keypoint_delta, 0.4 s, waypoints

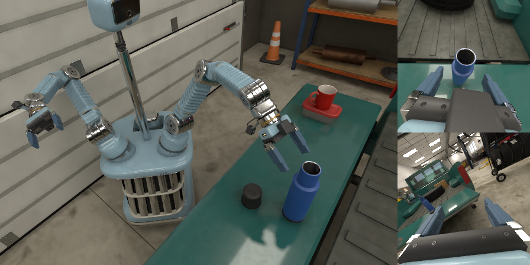R -587 579 639, 57 7 -82, -79 32 -52, 94. L 248 564 474, 49 64 -59, -76 0 -65, 94. Camera 815, -4 68 73, 100 6 0

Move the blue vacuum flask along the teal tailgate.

R501500500 L505503494508499505494499494
